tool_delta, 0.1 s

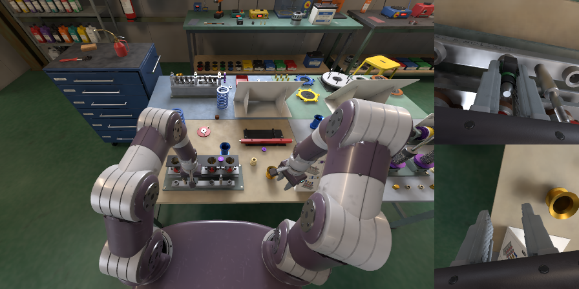R 288 668 311, 0 100 0, -41 0 91, 38. L -119 777 376, 0 100 0, -100 0 -1, 20. Base. Head 0 52. Camera 1605, 0 79 61, 100 0 0

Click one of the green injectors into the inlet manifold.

R500499500500500500500 L500500509500500500481 B500500500 E501500
